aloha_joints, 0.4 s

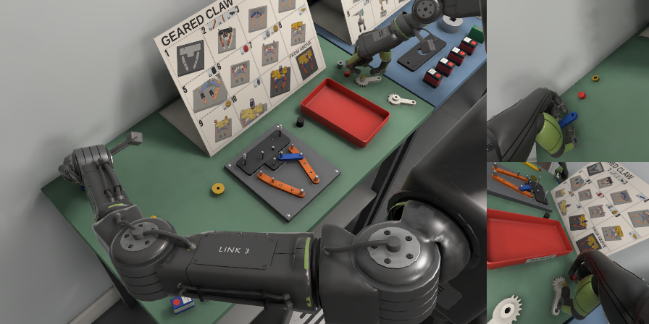R joints 69 79 -97 99 112 -31 -46, 430 -356 31, 2 3 -100, 69 73 3, 12, tips 18 28 106, 17 66 108, 6 43 74, -10 40 66, -21 39 60. L joints 72 38 -95 53 75 -34 21, 661 322 -1, -1 0 -100, -100 6 1, 11, tips 17 -28 106, 17 -66 108, 6 -43 75, -10 -40 66, -22 -39 60. Torso joints 386. Base. Camera 16 492 915, 40 -40 -82, -70 -71 0
[1.263, 0.659, -1.659, 0.918, 1.306, -0.595, 0.373, 0.12, 0.017, -0.028, 0.106, 0.017, -0.066, 0.108, 0.006, -0.043, 0.075, -0.010, -0.040, 0.066, -0.022, -0.039, 0.060, 1.209, 1.382, -1.685, 1.727, 1.950, -0.549, -0.802, 0.12, 0.018, 0.028, 0.106, 0.017, 0.066, 0.108, 0.006, 0.043, 0.074, -0.010, 0.040, 0.066, -0.021, 0.039, 0.060, 0.386, 0.000, 0.000, 0.000]

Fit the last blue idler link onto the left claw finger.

[1.249, 0.648, -1.654, 0.894, 1.314, -0.583, 0.356, 0.12, 0.017, -0.029, 0.106, 0.017, -0.066, 0.109, 0.006, -0.043, 0.075, -0.010, -0.040, 0.066, -0.021, -0.039, 0.060, 1.208, 1.380, -1.685, 1.725, 1.950, -0.549, -0.803, 0.13, 0.018, 0.027, 0.107, 0.017, 0.066, 0.108, 0.006, 0.043, 0.074, -0.010, 0.040, 0.066, -0.021, 0.039, 0.060, 0.386, 0.000, 0.000, 0.000]
